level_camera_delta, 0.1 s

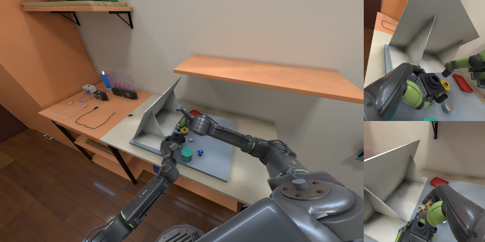R -16 460 473, -59 77 24, 37 0 93, 15, tips 15 24 124, 15 65 125, 7 43 65, -9 41 58, -21 40 53. L -36 553 435, 50 42 75, 83 -1 -55, 60, tips 16 -11 124, 24 -87 125, 6 -86 126, -10 -43 56, -22 -42 51. Base. Head -25 42. Camera 609, 0 67 74, 100 0 0

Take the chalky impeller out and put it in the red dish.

R528509550500494500485t500507499i501493498m500501498r499501499l500500500 L500500500500500500485t504454486i498525496m500524495r500501500l500500500
